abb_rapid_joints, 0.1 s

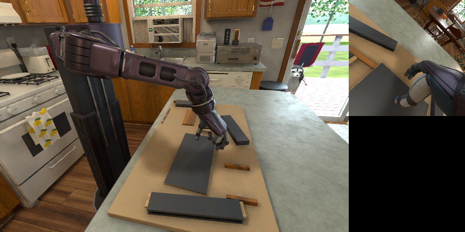R joints 92 30 -109 67 87 -54 31, 619 -151 81, -26 -4 -97, 95 17 -26, 53, tips 13 7 105, 20 72 105, 5 72 106, -8 34 55, -18 33 50. Torso joints 768. Base. Camera 730 -560 400, -43 77 -48, 88 47 -3
MoveAbsJ [91.7,30.1,-109.2,67.2,87.2,-54.4,30.8], vmax, fine, tool0;
g_MoveTo 52.7;
Set_thumb [12.6,6.8,104.6];
Set_index [19.6,72.2,105.4];
Set_middle [5.2,72.1,105.6];
Set_ring [-8.1,33.8,55.1];
Set_little [-18.1,32.7,49.9];
Set_torso [767.7];
Set_base [0.0,0.0,0.0];

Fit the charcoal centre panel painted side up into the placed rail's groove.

MoveAbsJ [91.1,28.5,-109.2,59.0,93.2,-56.8,22.6], vmax, fine, tool0;
g_MoveTo 52.5;
Set_thumb [12.4,6.4,104.9];
Set_index [19.7,72.8,105.5];
Set_middle [5.1,71.9,105.6];
Set_little [-17.1,32.6,50.0];
